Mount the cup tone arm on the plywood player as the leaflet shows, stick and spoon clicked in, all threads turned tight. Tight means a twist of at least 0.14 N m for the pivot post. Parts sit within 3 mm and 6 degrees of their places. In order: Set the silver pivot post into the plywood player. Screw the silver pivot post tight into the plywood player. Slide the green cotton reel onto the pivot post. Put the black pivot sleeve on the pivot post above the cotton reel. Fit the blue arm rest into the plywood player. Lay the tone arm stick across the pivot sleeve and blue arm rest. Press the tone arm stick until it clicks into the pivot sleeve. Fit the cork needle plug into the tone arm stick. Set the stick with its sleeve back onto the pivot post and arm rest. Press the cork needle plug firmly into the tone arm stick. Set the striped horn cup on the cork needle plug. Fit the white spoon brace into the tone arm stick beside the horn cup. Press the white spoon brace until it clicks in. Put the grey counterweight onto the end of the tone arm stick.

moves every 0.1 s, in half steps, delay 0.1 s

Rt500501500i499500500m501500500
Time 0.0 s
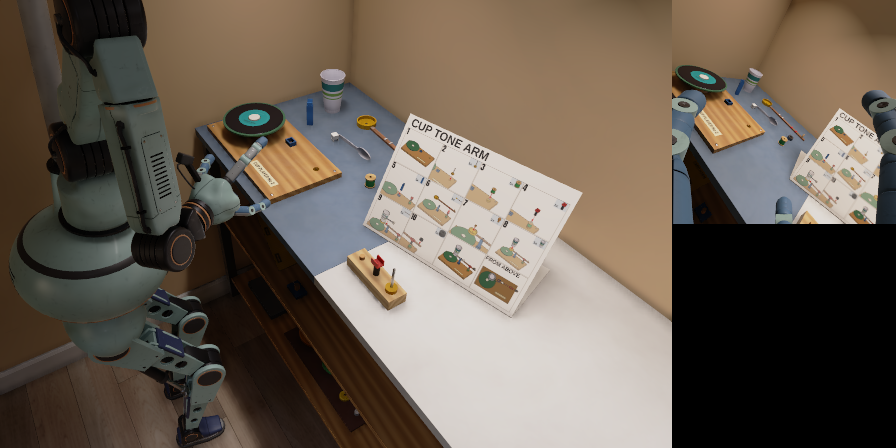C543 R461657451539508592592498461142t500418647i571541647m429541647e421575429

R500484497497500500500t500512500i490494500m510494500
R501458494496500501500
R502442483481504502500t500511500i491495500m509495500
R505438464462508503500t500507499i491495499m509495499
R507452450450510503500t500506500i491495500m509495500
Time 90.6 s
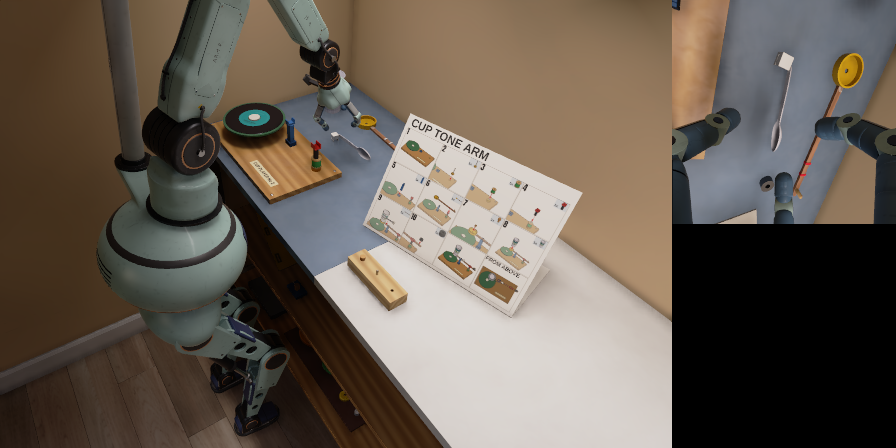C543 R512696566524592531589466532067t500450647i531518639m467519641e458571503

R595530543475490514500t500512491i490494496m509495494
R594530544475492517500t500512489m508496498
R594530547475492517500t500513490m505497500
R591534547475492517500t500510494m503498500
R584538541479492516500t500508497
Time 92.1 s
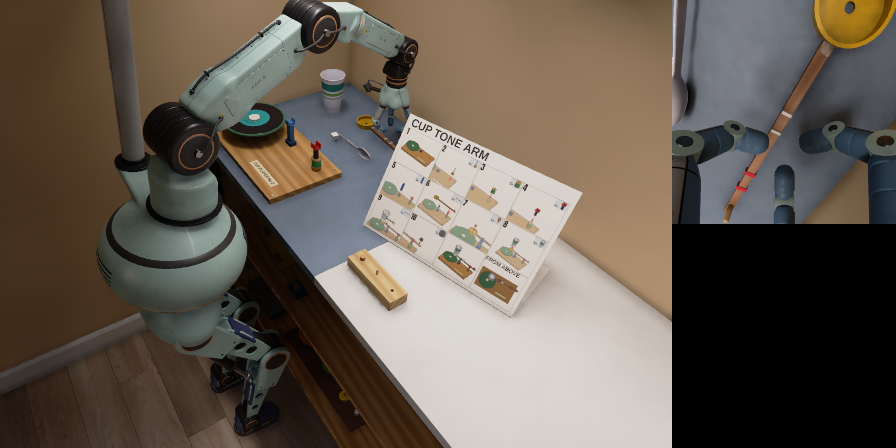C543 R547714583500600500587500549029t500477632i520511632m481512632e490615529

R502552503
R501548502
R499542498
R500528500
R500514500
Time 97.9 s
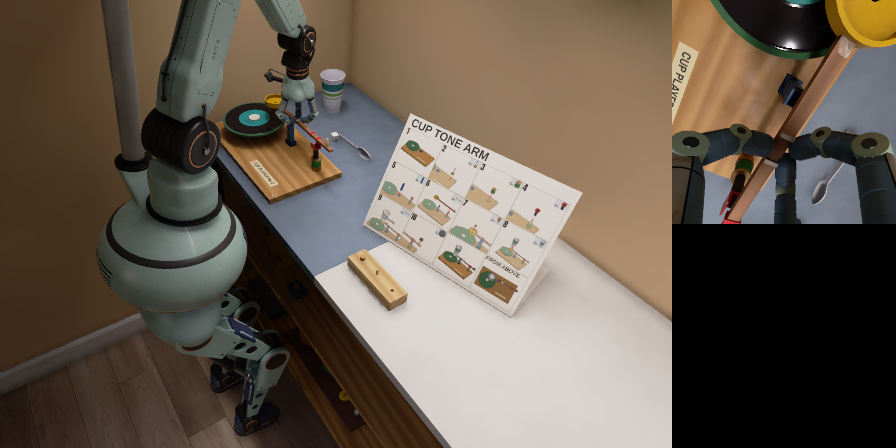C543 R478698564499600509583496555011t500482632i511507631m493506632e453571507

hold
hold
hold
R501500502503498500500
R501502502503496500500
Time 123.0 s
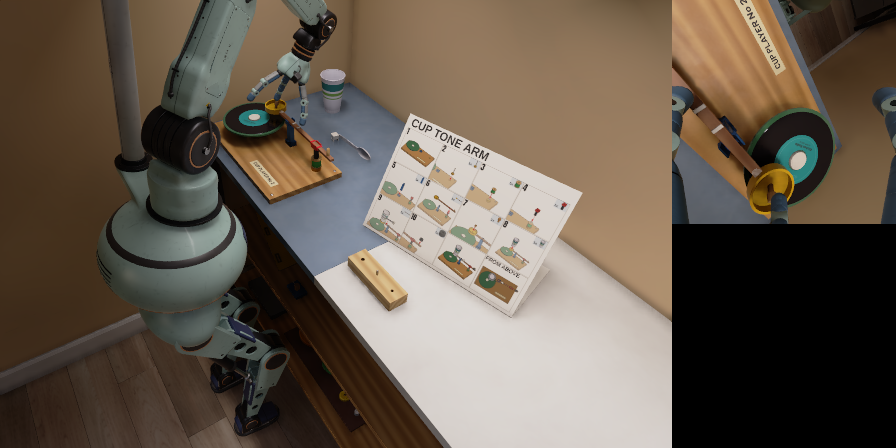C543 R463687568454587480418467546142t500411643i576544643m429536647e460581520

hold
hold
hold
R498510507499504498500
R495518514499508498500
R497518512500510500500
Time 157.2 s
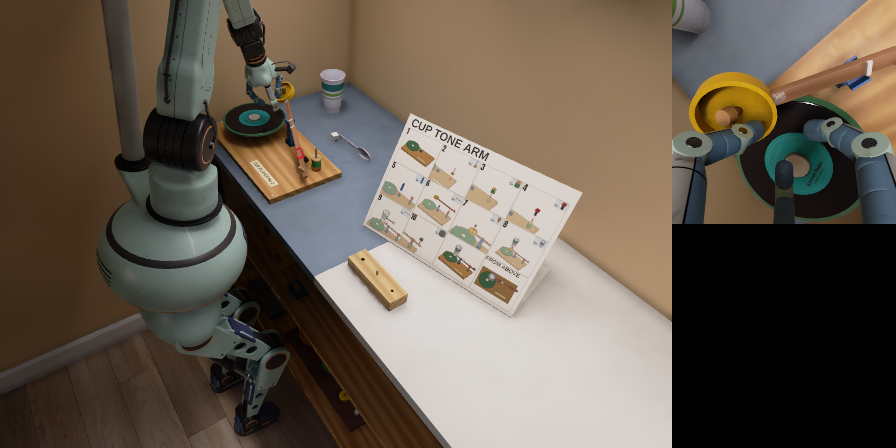C543 R456695586518595525444530423041t500472646i525514647m475514647e442571513

R500496500
hold
hold
hold
R500496500
R500492500
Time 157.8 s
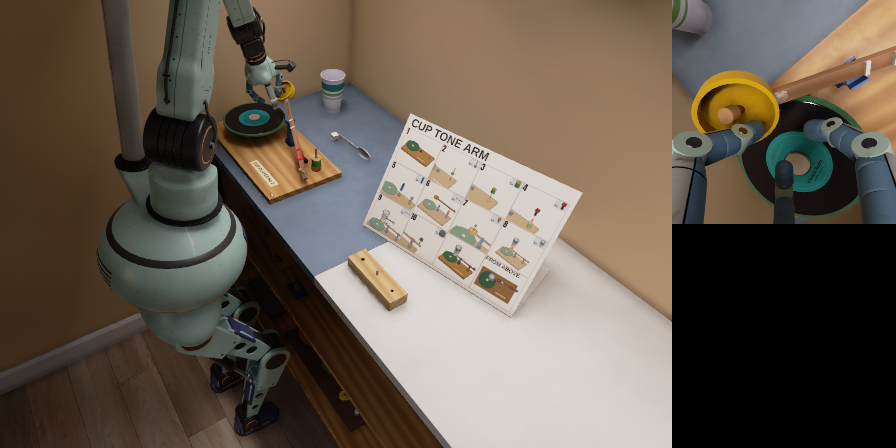C543 R456694586518595525444530423041t500472646i525514647m475514647e442570512

R501490502
R501488502
R502484499
R502478499
R500468500
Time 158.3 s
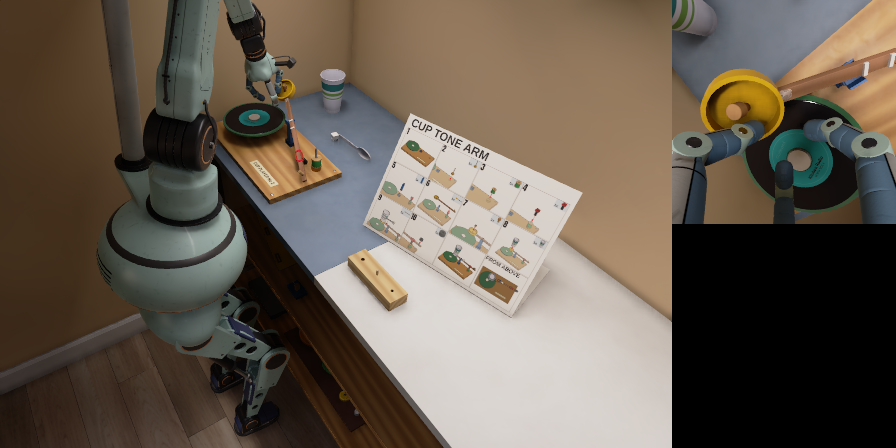C543 R456691586518595525444530423041t500472646i525514647m475514647e441569510

R500460500
R500460500
R500466500
R500480500
hold
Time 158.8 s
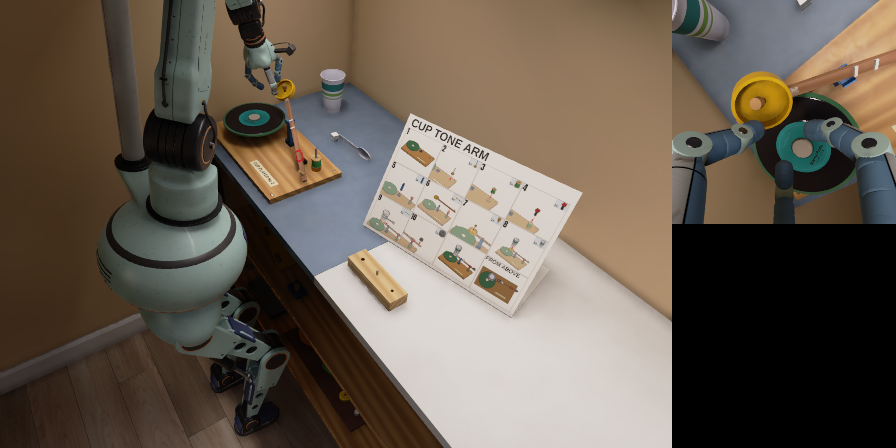C543 R457681586518595525444531423041t500472646i525514647m475514647e440566504

R501500502
hold
R500500500
hold
Rt500497501i502501501m498501501
Rt500484504i513508503m487508503
Rt500469505i530517504m470517504
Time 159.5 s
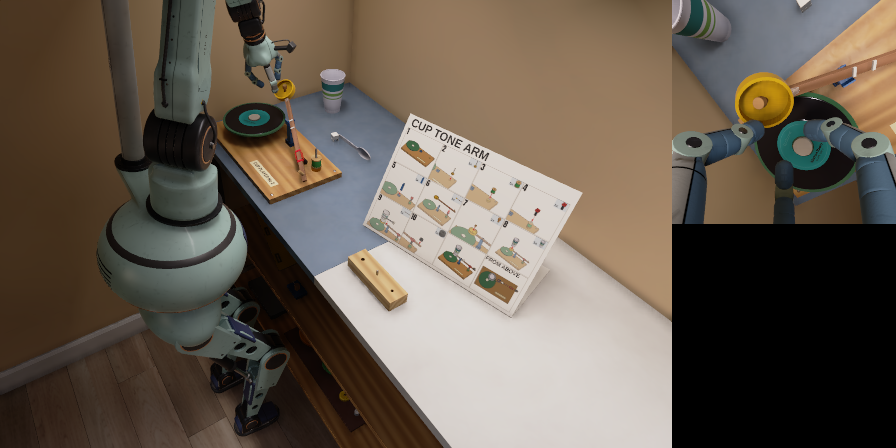C543 R457680586518595525444530423041t500471647i525514647m475515647e440566503

Rt500454500i540523500m460523500
Rt500464497i535520496m465520496
Rt500476495
Rt500490497
hold
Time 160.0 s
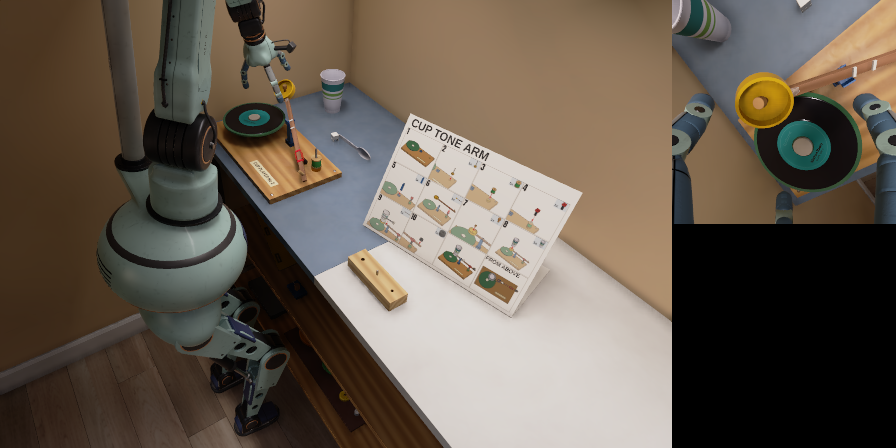C543 R457680586518595525444530423139t500422648i567539648m433539648e440566503

hold
hold
hold
R503498498501514504500t500513500i489494500m511494500
R505498494503528510500
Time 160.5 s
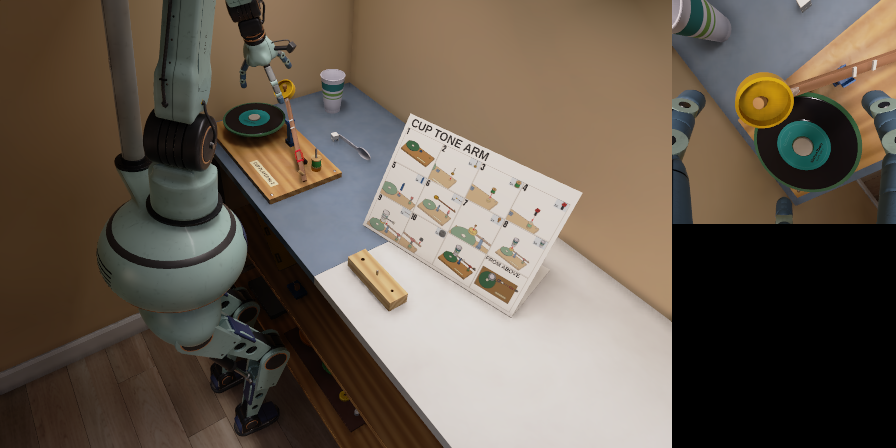C543 R457680586518595525444530423142t500418647i570541646m430541646e440566504

R507498490504540515500i490494500m510494500
R510496487502548516500t500507500i491495500m509494500
R510496487502554516500t500506500i490494500m510494500
R510498487503554518500t500505500i490494500m510494500
R510498487501556517500t500506500i490494500m510494500
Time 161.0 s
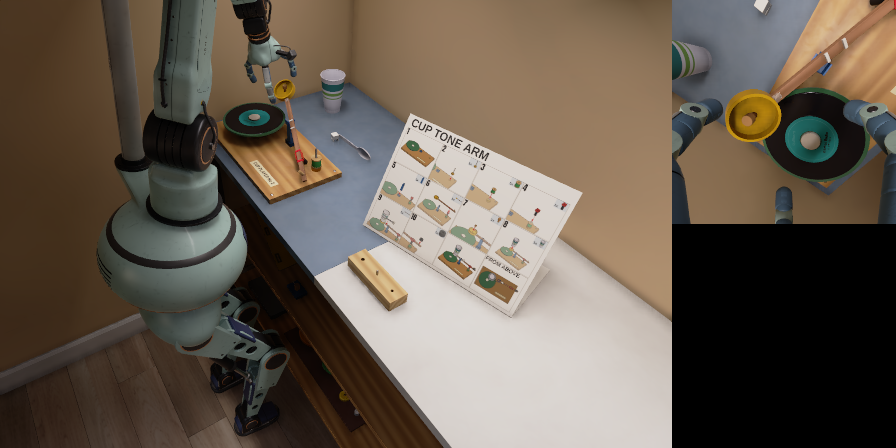C543 R459680583514597521415523452112t500434647i555532647m445531647e441566502

R510498487499554516500t500507500i490494500m510494500
R510498487501554514500t500508500i490494500m510494500
R510498487502554513500t500508500i490494497m510494497
R510498487500556513500t500509500i490494493m510494493
R510500487500556513500t500509500i490494489m510494489
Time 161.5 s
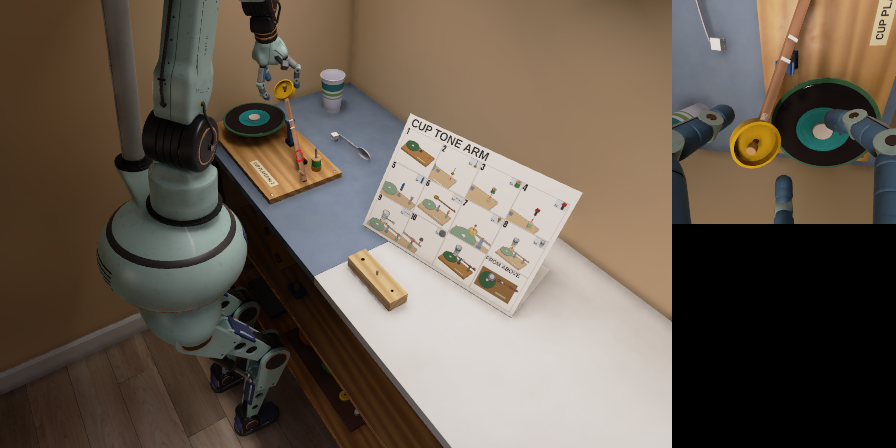C543 R461679580508598516400508502083t500444647i540523646m460523646e442566501

R510502487501556512500t500508500i489494489m511494489
R509502486500556510500t500511493i490494492m510495492
R509502486500556510500t500512490i491495496m509495496
R510502487500556510500t500512488i493496498m507496498
R510504487499554508500t500512491
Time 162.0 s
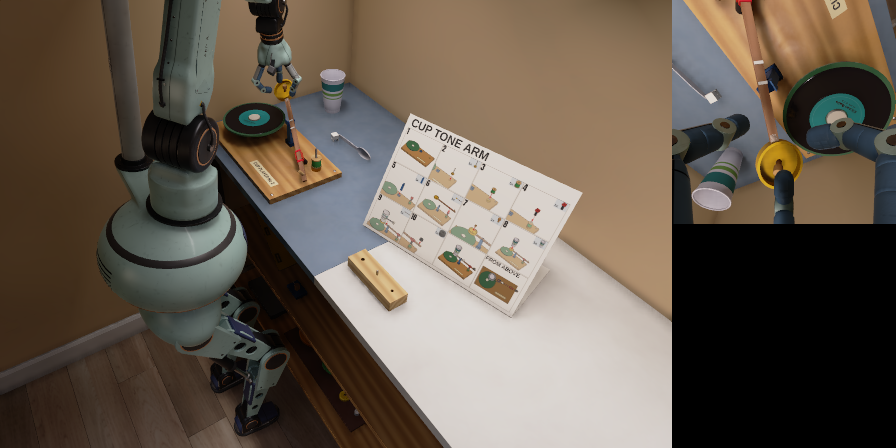C543 R464679576505599513415497553048t500460642i524514633m476514633e443566501

R510506487499556508500t500509495
R510506487500556507500t500507498
R509508486502556506500t500505499
R509510486504556505500t500496501i496498498m504498498
R509510486505556506500t500509494i484491489m516490489
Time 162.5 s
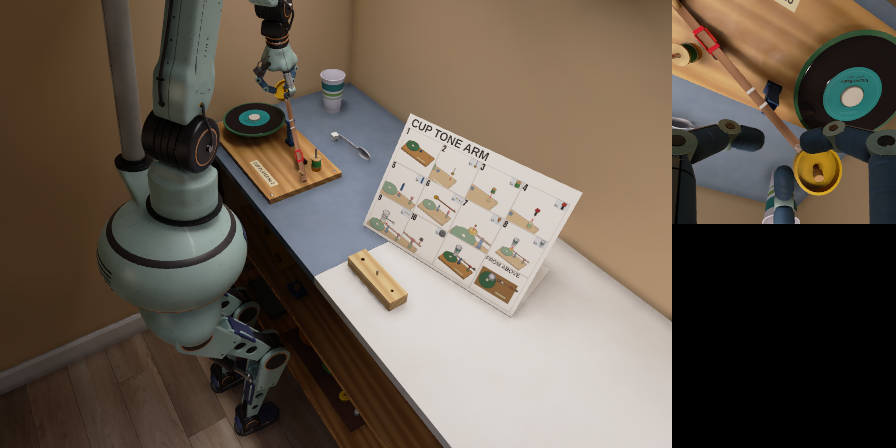C543 R467681572503599511455491589032t500474633i520512632m480512632e444566500

R512510486506558508500t500503500i500500501m500500501
R510510487506556508500
R509510486506556511500
R509510486508556511500i505503502m495503502
R509510486508554511500
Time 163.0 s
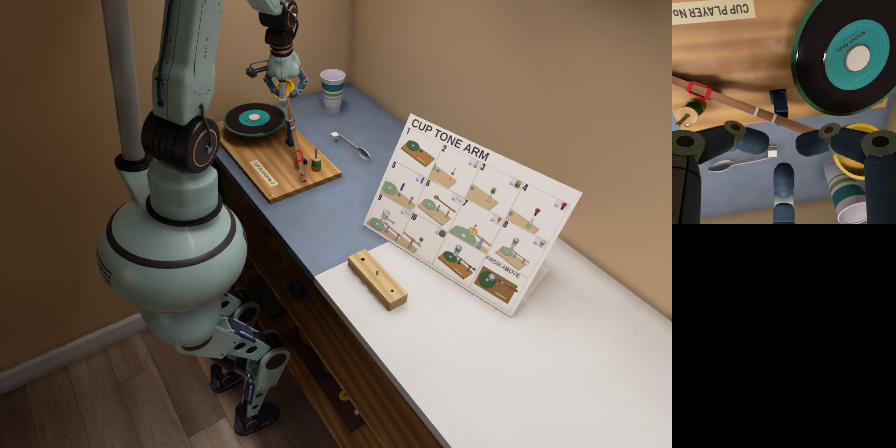C543 R469683569502599514502485599025t500477632i517510632m483510632e445565498

R509510486508554514500
R509512486509554516500
R509512486509552516500
R509512486511552517500
R509512486511552517500
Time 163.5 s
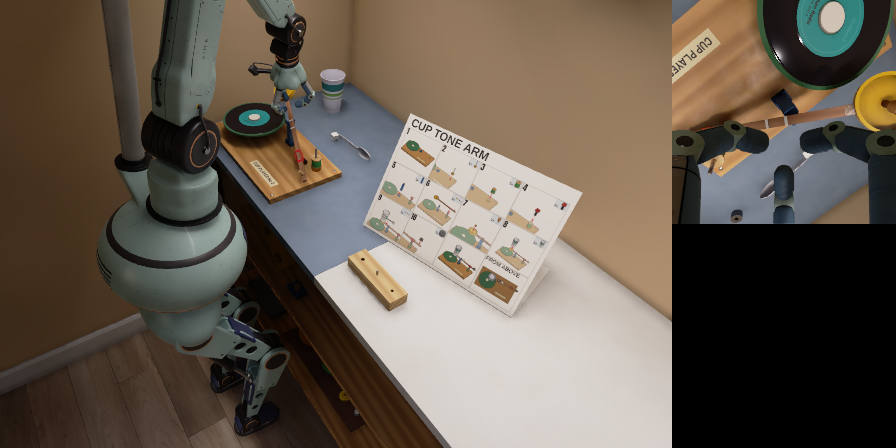C543 R472686565498597522554482583030t500477633i520512633m480512633e446565495

R509512486510552520500
R509512486509552521500
R510514487509550521500
R509522488509548521500
R506534491505534516500
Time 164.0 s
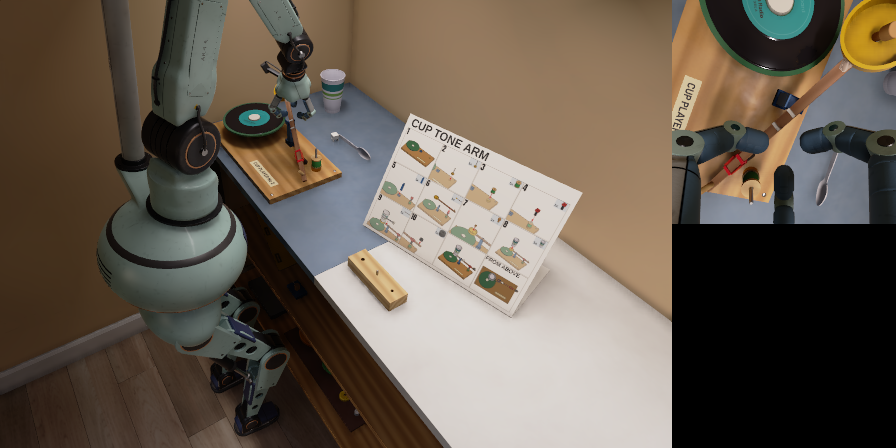C543 R475690561494594534591491541030t500477633i520512633m480512633e448565494

R504540495503518510500
R502528499502508503500
hold
R499500498500500500500
hold
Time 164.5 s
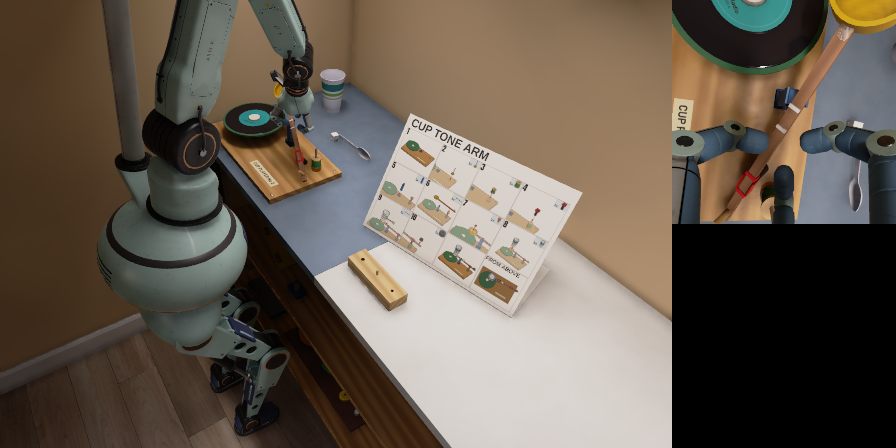C543 R476697560492592538597498523030t500477633i520512633m480512633e452567498

R501502502
R500518507
R501532512
R502534513
R500528510
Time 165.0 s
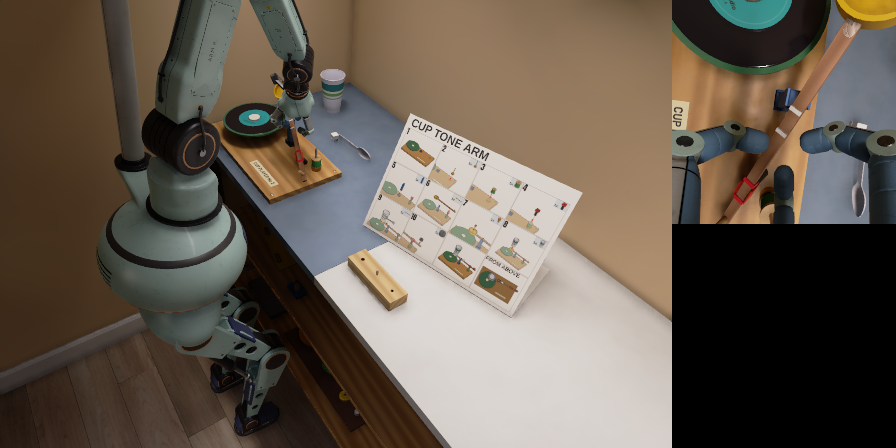C543 R476700560492592538597499523030t500477633i520512633m480512633e455569501

R499522508
R498516507
R500510503
hold
R500500500
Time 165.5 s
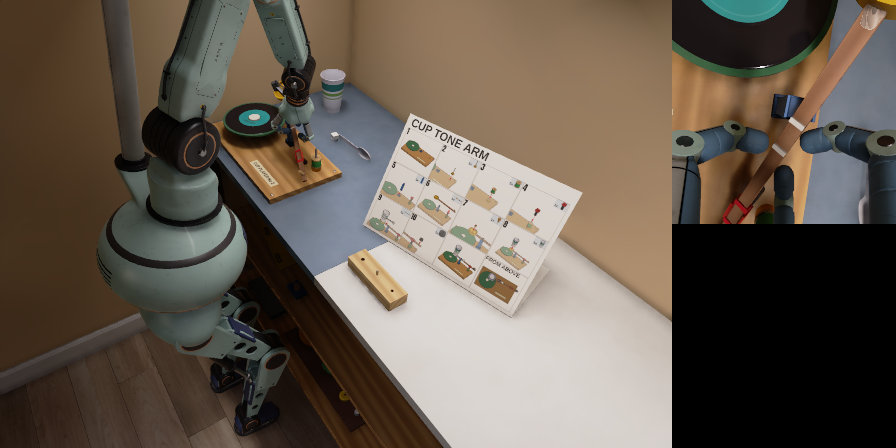C543 R476706563492592538597499524030t500477633i520512633m480512633e458572506

hold
Rt500506500i496497500m504498500
hold
Ri496497500m504498500
Rt500499500i495498500m504497500
Ri500500499m504497500
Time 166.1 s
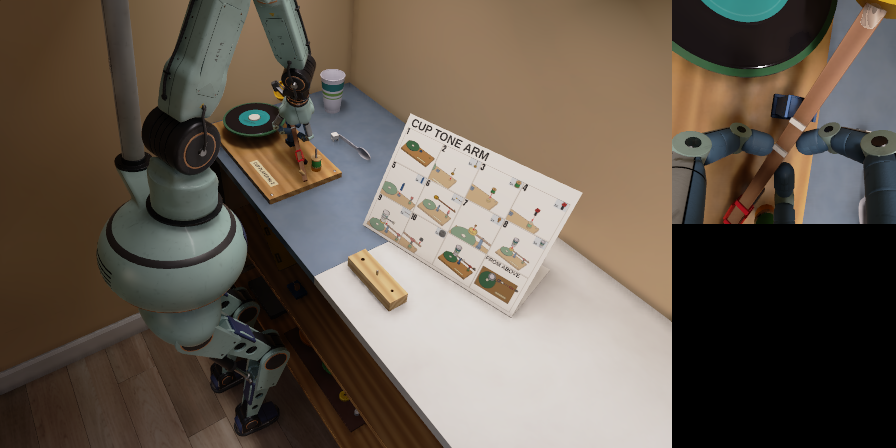C543 R476706563492592538597499524022t500482633i517510633m483510633e458572506

Ri501500500m505497500
Rm505497500
Rt500502499i498499500m501499499
Rt500504498i495497498m502498497
Rt500506496i492496495m504497495
